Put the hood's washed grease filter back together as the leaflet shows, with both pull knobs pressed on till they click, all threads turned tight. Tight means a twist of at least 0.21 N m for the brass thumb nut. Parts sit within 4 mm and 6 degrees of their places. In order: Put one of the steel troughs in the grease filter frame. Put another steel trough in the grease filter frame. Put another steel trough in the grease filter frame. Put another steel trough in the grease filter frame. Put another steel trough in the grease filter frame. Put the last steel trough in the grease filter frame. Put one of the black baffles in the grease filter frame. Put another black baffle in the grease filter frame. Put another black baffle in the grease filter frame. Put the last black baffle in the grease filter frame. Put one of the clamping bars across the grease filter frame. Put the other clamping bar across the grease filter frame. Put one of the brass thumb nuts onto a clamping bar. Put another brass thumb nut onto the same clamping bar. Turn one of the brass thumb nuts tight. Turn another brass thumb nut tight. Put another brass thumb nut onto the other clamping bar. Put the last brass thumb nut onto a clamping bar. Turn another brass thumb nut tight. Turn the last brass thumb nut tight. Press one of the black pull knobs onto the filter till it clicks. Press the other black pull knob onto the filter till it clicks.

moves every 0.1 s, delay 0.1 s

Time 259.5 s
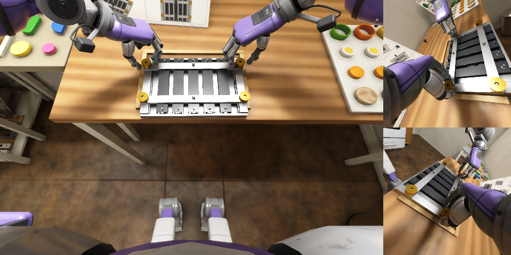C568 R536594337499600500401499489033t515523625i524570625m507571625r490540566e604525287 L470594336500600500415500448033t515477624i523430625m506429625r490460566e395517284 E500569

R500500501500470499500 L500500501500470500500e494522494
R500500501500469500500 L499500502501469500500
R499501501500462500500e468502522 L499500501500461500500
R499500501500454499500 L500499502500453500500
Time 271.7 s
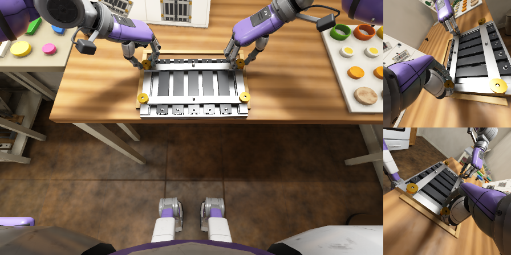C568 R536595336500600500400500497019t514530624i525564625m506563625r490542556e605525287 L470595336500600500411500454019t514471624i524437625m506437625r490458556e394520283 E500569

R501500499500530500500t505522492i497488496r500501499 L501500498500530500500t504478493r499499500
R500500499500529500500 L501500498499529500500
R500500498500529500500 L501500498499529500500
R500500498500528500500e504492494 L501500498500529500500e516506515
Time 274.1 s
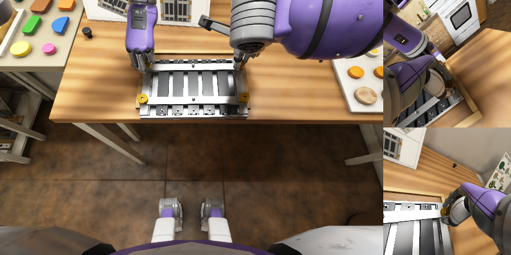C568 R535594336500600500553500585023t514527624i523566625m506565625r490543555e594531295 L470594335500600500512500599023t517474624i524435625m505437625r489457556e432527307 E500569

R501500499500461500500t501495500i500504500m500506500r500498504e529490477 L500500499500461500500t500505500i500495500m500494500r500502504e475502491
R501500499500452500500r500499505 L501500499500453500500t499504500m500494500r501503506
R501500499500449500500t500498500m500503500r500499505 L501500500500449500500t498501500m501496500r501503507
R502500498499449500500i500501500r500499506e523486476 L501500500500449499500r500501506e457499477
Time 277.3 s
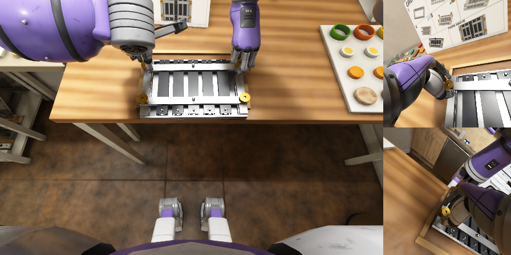C568 R536595336500600500506500400030t515524624i524569625m506569625r490540566e572527306 L470594336500600500548500412029t515475624i524431625m506431625r490460566e409532296 E500569

Rt500504500i500495500m500495500 Lt499496500i500505500m500505500
Rt500504500i500495500m500495500 Lt499500500i500505500m500505500
Rt500499500i500498500m500495500 Li500505500m499500500
Rt500506499i500497499m500498499r500500499 Lt500497499i500502499m500502499
Rt501515496i499494498m500495497r500500497 Lt501487497i499504498m500505498r500499499
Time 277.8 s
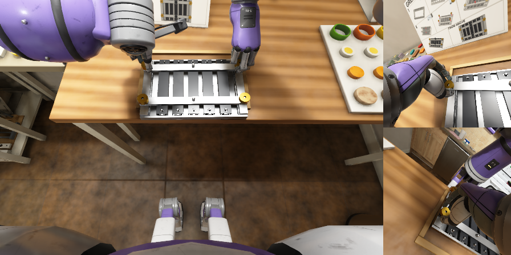C568 R536595336500600500506500400023t515527625i524565626m506564626r490540566e572527306 L470594336500600500548500412023t515474625i524437626m506435626r490460566e410532296 E500569

Rt502521493i498491497m500492496 Lt502482495i499507498m500509497r500500497
Rt502515495i499493498m500493497r500500497 Li499507498
R500500500500505500500t502515495i499491497m500492497r500500497 L500500500500504500500i499508498r500500497
R501500500500520500500t502515496e511499497 L500500500500519500500t501484496r500500497
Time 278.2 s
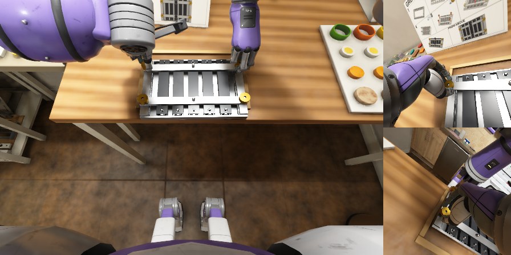C568 R536595336500600500505500400020t515529624i524564625m506564625r490541563e572527306 L470595336500600500547500412019t516471624i524438625m506436625r490460563e410532296 E500569

R501500500500534500500r500500497 L501500500500535500500e475490482
R501500499500545500500t503517495m499491497 L501500500500545500500t500483495r500499497
R501500499500550500500t504520494i498490497m499490496r500501497 L501500499500550500500t500481494i498508497m500509496
R501500499500550501500t504522493i498489497m499489496r500501497e542499478 L501500499500551500500t501479493i498509497m500510496r500499497e475486476
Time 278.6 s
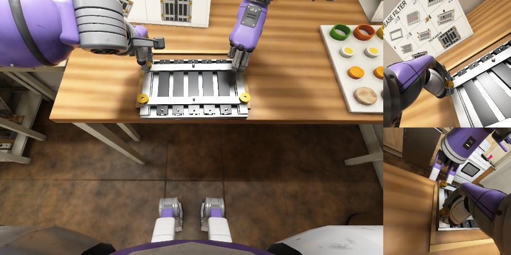C568 R536595336501600500452501412020t514529624i524563625m506564625r490541559e581528303 L470595336499600500494500400019t516471624i524438625m506436625r490459559e400529289 E500569

R501500499500548501500t504523493 L501501498499548499500t501478492i498510496m499511495
R501500499500543501500m500490496r500501498 L501500498499541499500r500499498e492480492
R501500499500535501500 L501500498500534499500
R501500499500531501500e523493481 L500500499500531499500i499510497m500512495r500499499
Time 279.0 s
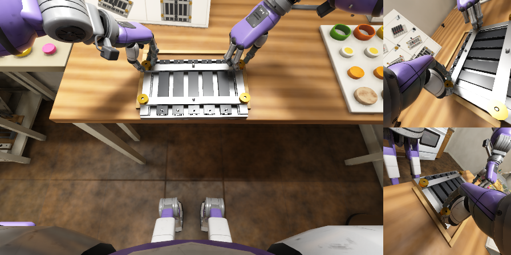C568 R536595336501600500408500461019t514530624i524564625m506564625r490542556e597527293 L470595335499600499433499426018t515470624i523438625m505436625r490458557e393522282 E500569

R500500499500531500500 L500500499500531499500
R500500498500531500500 L500500499500530500500
R500500498500530501500 L501500499500530500500e506506507
R500500499500529501500e512485488 L501500499500530500500
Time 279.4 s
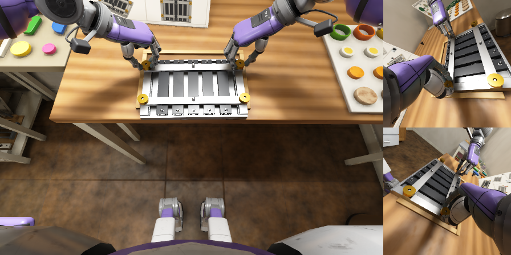C568 R536595336501600500400501506019t514530624i524564625m506564625r490542556e605524286 L470595335500600500407500462018t515470624i524439625m506436625r490457556e394519283 E500569

R500500499500529500500 L501500498500529500500
R500500498500528500500 L501499498500528500500
R500500498500527500500 L501500498500528500500e514508513
R500500498500527500500e503496495 L501500498500528500500
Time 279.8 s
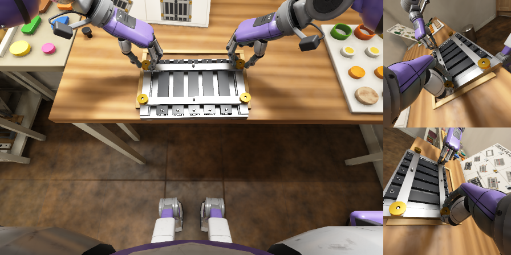C568 R536594336500600500412500548019t514530624i524564625m506564625r490542556e609517282 L470594334500600500400500505018t515471624i524439625m506437625r490457556e398524287 E500569

R499501498500528500500e507513493 L500500498499529500500
R499500498500529500500e508522493 L500500498499530500500
R499500498500532500500 L500500498500532500500
R499500499501538500500 L500500499500537501500e529502519
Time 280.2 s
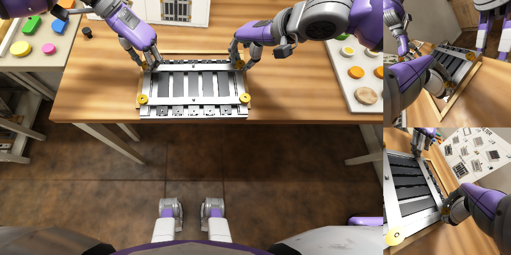C568 R536594335500600499440501580019t514530624i524564625m506564625r490542556e611520279 L470594334501600500412501548018t515471624i524440625m506437625r490457556e405527293 E500569

R499500500501545500500 L500500499500545501500
R499500500501550500500t505522492i498488496r500501500 L499500499500551501500e541500522
R498500500500551499500 L499500499500551501500
R498500501500547499500e466511530 L499500499500547502500t500477492i498508497m500509496
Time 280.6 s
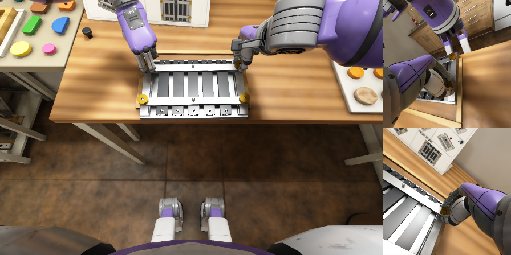C568 R536595335499600500506500600019t515530624i524564625m506564625r490543556e606527285 L469595335501600500463500593018t516471624i524440625m506437625r490457556e420528302 E500569

R498500501501541499500 L499500499500541501500
R499500500501528499500 L500499500500528501500e517495506
L500499500500511502500
hold
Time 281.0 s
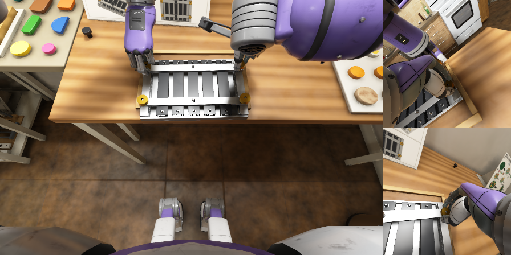C568 R535595335500600501553500585019t514529624i524563625m506564625r490543556e594531295 L469594334501600499511501599018t517471624i524439625m506437625r490457556e431527306 E500569

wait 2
Rt505520494i498491497m500491497 Lt498481494i499508498m500508497
Rt502508498i499496499m500496499 Lt499492498i499503499m500504499
Rt500499500i500501500m500501500 Lt500501500i500499500m500499500
R500500500500497500500t500499500 L500500499500497500500t500501500
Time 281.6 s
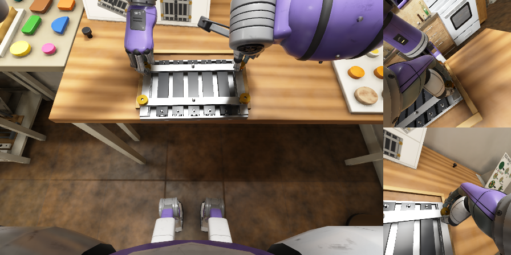C568 R535594335500600500553500585021t514528624i524564625m506564625r490543556e594531295 L469594334500600500512500599019t516472624i524438625m506437625r490457556e432526306 E500569

R500500500500484500500t500499500i500502500m500502500 L500500500500484500500t500501500i500498500m500498500
R500500500499469500500t500498500i500502500m500502500e524490483 L500500500501469500500t500501500i500498500m500498500
R500500500499459500500t500496500i500505500m500504500 L500500500501459500500t500504500i500495500m500496500
R500499499500452500500t501493500i500507500m500507500r500498504e532488472 L500500500500452500500t499507500i500490500m500492500r500502505e466501485
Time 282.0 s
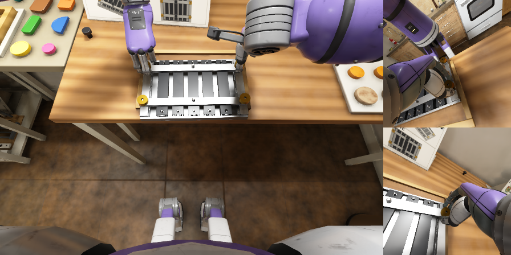C568 R535595336500600499523500597026t514526624i524566625m506567625r490543556e599529292 L469594334500600501479499598024t516474624i524435625m506434625r490457556e427527305 E500569

R501500499500451501500t501495500i500506500r500497506 L500500500499451499500i500490500m500493500r500503506
R501499500500452501500t501497500r500497507 L500499501500452499500t499503500i500495500r500502507e461497478
R501500500500458501500r500499506e511482488 L500500501500458499500m501499500r500500505
R501499500500464501500 L500499501500464499500r500500504
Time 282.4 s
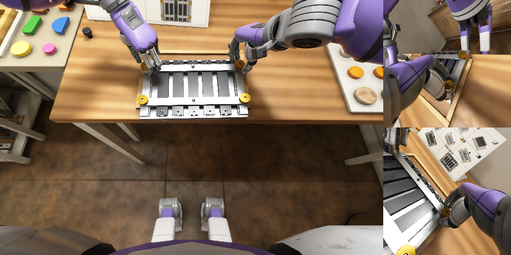C568 R535595335501600499453501588038t514521624i524573625m506573625r490540563e610525281 L470595335500600500420500560039t515480624i524426625m506427625r490460563e412528298 E500569

R501499501500467501500 L499500500500468500500
R501499502500470501500r500500501 L500500501500470500500r500500501e480493483
R501500502500472500500 L500501501500471499500
R500500502500476500500e498511503 L500500501501476499500
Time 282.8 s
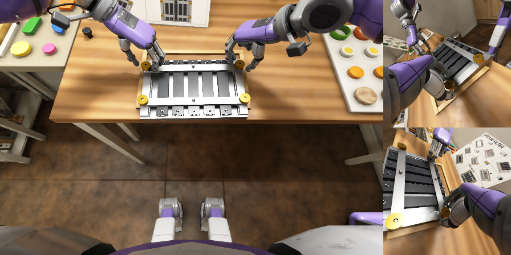C568 R536595336500600500417500556038t515520624i524573625m506573625r490540565e610518281 L470595335500600500401500515039t515480624i524426625m507427625r490460566e401526290 E500569

R500500500500486501500 L500500500500487500500
hold
R500499500500500500500
hold
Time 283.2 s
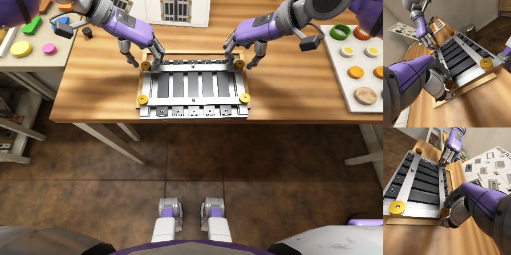C568 R536594336499600500409499541038t515520624i524573625m506573625r490540566e610521281 L470594335500600500400500498039t515480624i524427625m507427625r490460566e398524287 E500569

hold
Rt500505500i500496500m500495500 L499500499t500496500i500504500m500505500
R499500499i500495500 Lt500495500i500505500
Rt500505500i500495500m500495500 Li500505500m500505500
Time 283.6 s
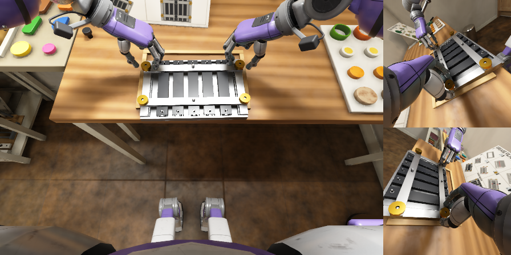C568 R535595336500600500409500541033t515523624i524571625m506571626r490540566e610521281 L469594335500600500400500498034t515478624i524429625m507429625r490460566e398524287 E500569

Rt500504500i500495500m500495500 Lt500496500i500505500m500505500
Rt500504500i500495500m500495500 Lt500496500i500505500m500505500
Rt500499500i500495500m500495500 Lt500496500i500505500m500505500
Ri500495500m500494500 Lt500496500i500501500m500501500
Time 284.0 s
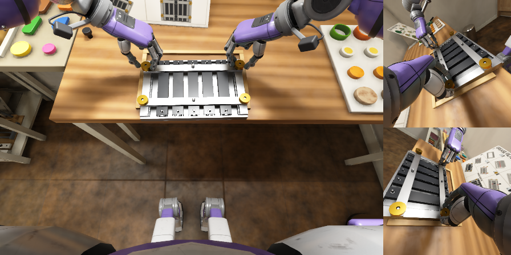C568 R535595336500600500409500541024t515526625i524564625m506565626r490540566e610521281 L469594335500600500400500498024t515473624i524434626m507435626r490460566e398524287 E500569

Ri500495500m500499500 Lt500499500i500501500m500502500
Rt501512497i499495498m500495497r500500499 Lt500488497i499506498m499507497r500500499
R501501500500502500500t502523494i498492497m500491496r500500497 L499500500500502500500t502478492i498513496m499513494r500500497
R501501500500513499500t502524493i498491496m500490495 L500500500500513500500t503471488i497516494m499516492
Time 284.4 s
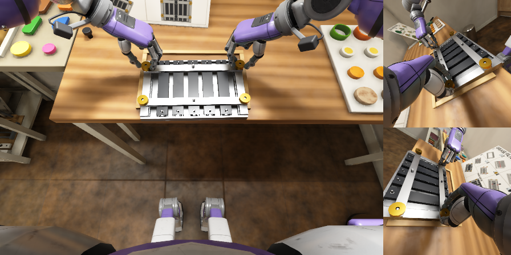C568 R535595336500600500409500541021t515526624i524562625m506562625r490540565e610521281 L469594335500600500400500499020t515471624i524435625m506436626r490460565e398524287 E500569

R500500499500524499500i498489497r500500497e504497495 L500500500500525500500r500500497
R500501499500531500500i498489496m499489495r500500497e506510493 L500500500500531500500t502472489i498517495m500516494r500500497
R500501500500535501500t506523493i498489496m499488495 L501500500500534500500t501473489e523503519
R501500500500537500500t507526491i498488495m499486494r500500497 L501500499500536500500r500500497
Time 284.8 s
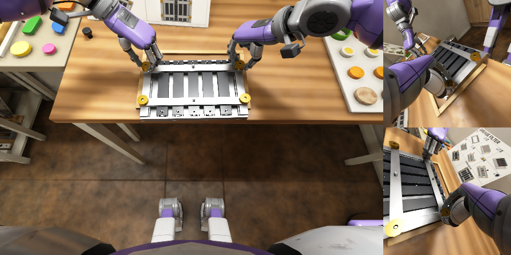C568 R535594335500600500430500572019t511528624i524561625m506563625r490540561e611521279 L470594335500600500407500536018t517470624i524436625m506437625r490460561e403526291 E500569

R501500501500541500500t508529489i498487495m499484493r500501497 L500500499500541500500t500472489m499515493r500499497
R501500501500548500500t508529489m499483492 L500500499500548501500e539501523
R502500501501548500500r500501498 L500500499500546501500
R502500501501543499500m500482492r500501498 L500500499500542501500t498471488i497514494r500499498
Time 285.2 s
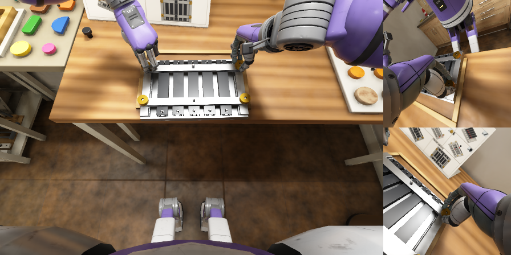C568 R535594335499600500487500599017t512529624i524559624m506564625r490541558e608527282 L470594335501600500447500585018t520470624i525437626m506438625r490459558e417528300 E500569

R502500500500536499500e476507521 L500500499500536501500e526497511
R502500499499531499500t511529489i497490496m499481491r500501499 L499500499500530501500t494472488i497515494m500512494
R502500499499527499500 L499500499500525501500t492472488r500499499
R502500500500523500500t516529489m498480491r500501500 L498500499500522500500
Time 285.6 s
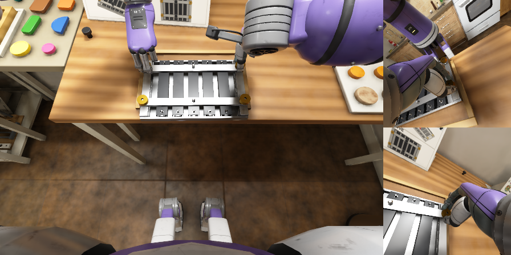C568 R535594335500600500537500593016t507529623i524557624m507565626r490542556e598531291 L470594335500600500495500600017t523470624i523436625m505439625r490458556e429527305 E500569

R502499500500515500500 L498500499500515500500t489472489m500511495
R502500500499507499500t518530488i498494497m498480490
Lt487472488
Rt519531488m496479490
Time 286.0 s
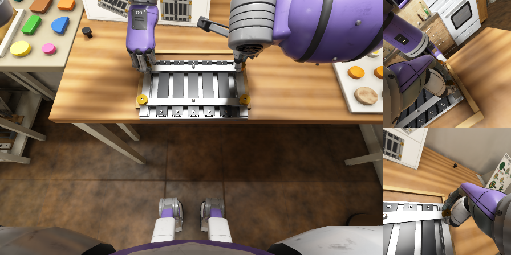C568 R535594335500600500553500585016t507529623i523556623m508565626r490543556e594533295 L470594335501600499512501599016t524470624i523437625m505440625r490457556e432527306 E500569

Lt486472488
R502499502t520531487 L498500501t485472488
R502499505m501482491 L498500503
R502499508 L499500506t484472488
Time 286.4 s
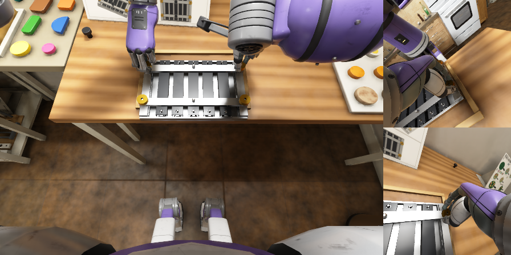C568 R535594336500600500552500585016t509528624i523556623m503563625r490543556e594533295 L470594335501600499511501599017t523470624i523436625m505439625r490457556e432527307 E500569

R501499510 L499500508
R501499511e497495502 L499500509
R501499511t519532487i498492497 L499500509
R501500511 L499500508501501501500
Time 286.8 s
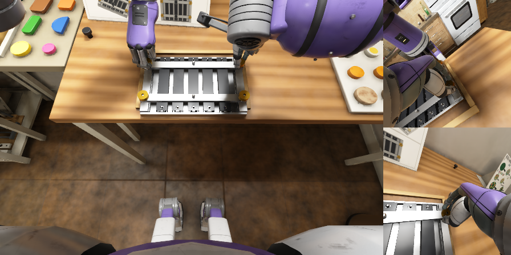C568 R535595339500600500553500585017t510528624i524557624m505563625r490543556e593533295 L470595339501600499511501599017t522470624i523437625m505439625r490457556e435528307 E500569

R501500509 L500500507
R501499508 L500500506
R501499506 L500500505
Li499514495
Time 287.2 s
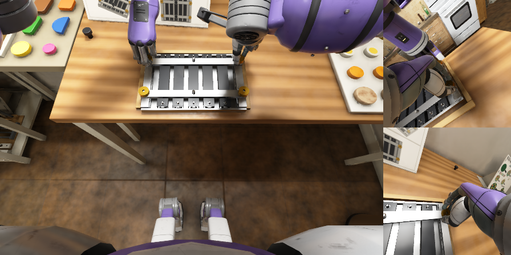C568 R535595342500600500553500585017t512528624i524557624m505563625r490543556e592533296 L470595342500600500511500599017t521470624i523437625m505439625r490457556e439529308 E500569

R501500502t508529487i498491497m500479490 L499500501
Rt491512495i498491497m500489495
Rm500492497
Rt491510496i498489496m500492497
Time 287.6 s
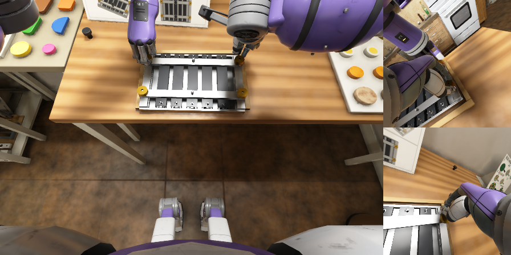C568 R536595343501600501554499584000t527549618i522555624m505553622r490543556e592533296 L470595342500600500511500599017t521470624i524437625m505439625r490457556e439529308 E500569

Rt493511495i499487495m500491496
Rt494511495m500490496
Rt494512495i499486495
Rr500500499
Rt493504498i498490497m499493497r500501498
Rt492496501i499494498m499497499
R495500498t492492502i499496499m499499500
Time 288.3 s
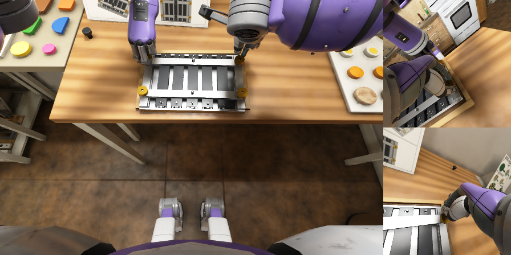C568 R536595343501600501554499584000t524550619i523557625m507553623r490543555e592533296 L470595342500600500511500599017t521470624i524437625m505438625r490457556e439529308 E500569

R496497498t492487503i501503501m500504501r500499502
R497495497499497501500t492478504i501513501m500513501r500497507
R498494496499491500500t494474504i501519501m500516501r500497510
R499495497499483500500t496478503i500515500m500515501r500498508
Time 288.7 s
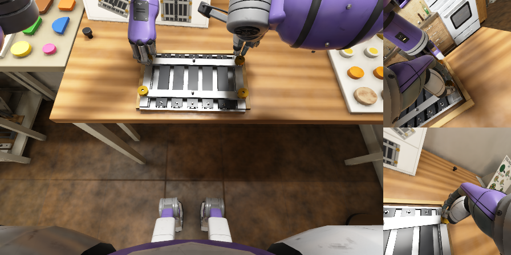C568 R536593343500600501553499585005t518539621i524560626m506558625r490542557e593532296 L470595342500600500511500599017t520470624i524437625m505438625r490457556e439529308 E500569

R501497497499472500500t499488501i500507500r500499505e524492484
R501498496500462501500t500497501m500504500
R501499495500458501500e529491475 Li498513496m501513494
R501501495500460500500t500502500i500499499e524491477
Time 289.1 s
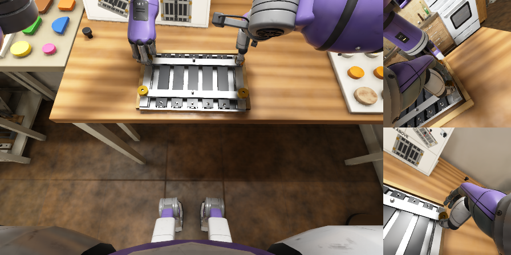C568 R536591342500600500516500599041t515518624i524575626m506573626r490540565e601529289 L470594342500600500511500599017t520470624i524437625m505438625r490457556e439529308 E500569

R500503496500469501500e517494483
R500504498500479501500
R500506499500490501500
R500507500
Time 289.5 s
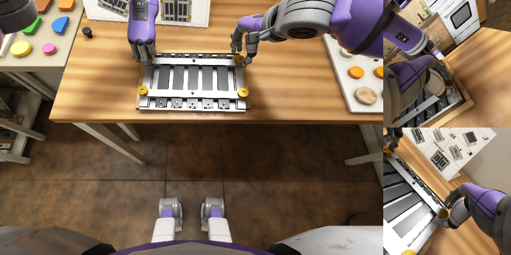C568 R536593340500600500470500595039t515520624i524574625m506573626r490540566e609526282 L470594342500600500511500599017t520470624i525438625m505438625r490457556e439529308 E500569

hold
R500501500500500500500
R500500500 Li497511496m501514493
hold
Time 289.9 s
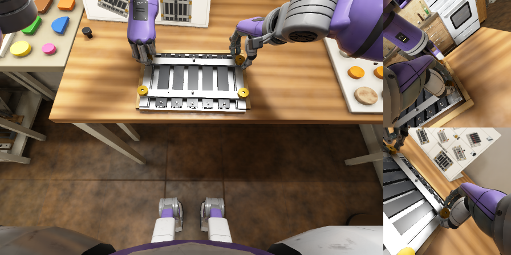C568 R536594340500600500467500594039t515520624i524574625m506573626r490540566e609527282 L470594342500600500511500599017t519470624i525438625m505438625r490457556e439528308 E500569

Rt500502501i500497500m500496500
Rt500504501i500495500m500495500
R501500499t500504500i500495500m500494500
Rt500506500i500495500m500494500
Rt500505500i500495500m500494500
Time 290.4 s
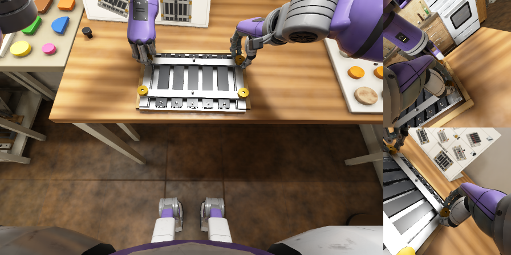C568 R536594340500600500467500594030t515523625i524569625m506568626r490540566e609527282 L470594342500600500511500599017t519470624i525438625m505438625r490457556e439529308 E500569

Rt500505500i500495500m500494500
Rt500505500i500495500m500494500
Rt500500499i500495500m500500499
Rt500508498i499497499m500495498
Rt502520494i498492497m500490495r500501498
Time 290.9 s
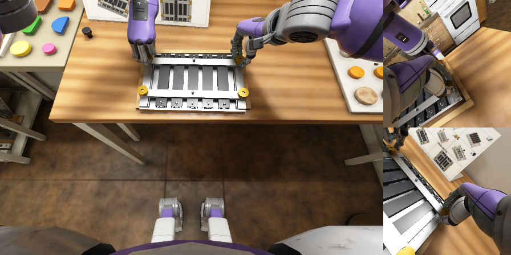C568 R536594340500600500467500594022t515526625i524563626m506564626r490540566e609527282 L470594342500600500511500599017t519470624i525438625m505438625r490457556e439528308 E500569

R500500500t502524492i498490496m500488495r500500497
R500499502r500500497 L500500501
R500499503i498490497r500500497 L500500502
R500499505t503524492i498489496m499488495r500500497 L500500502
R500499506t503527490i498488496m499487494r500500497 L500500503
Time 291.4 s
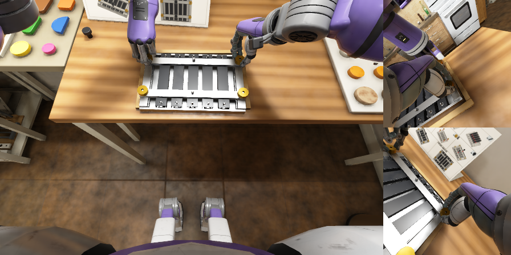C568 R536595340500600500467500594019t515528624i524563625m507562625r490540562e609527282 L470594342500600500511500599017t519469624i525437625m505437625r490457556e439529308 E500569

R500499506t503531488i498487495m499487494r500501497 L501500503
R500499505t504532487i498487495m499486494r500501497 L501500502
hold
Rr500501498
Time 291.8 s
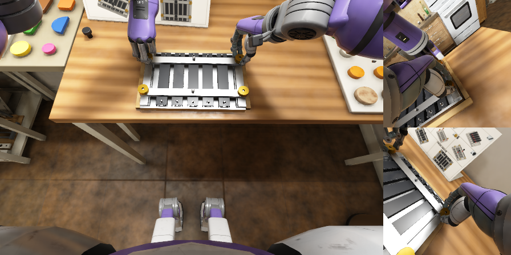C568 R536595342500600500467500594019t515528624i524562625m507561625r490541558e608527282 L470594343500600500511500599017t519469624i525437625m505437625r490457556e441529308 E500569

hold
hold
R499499504r500501499
hold
R500499504
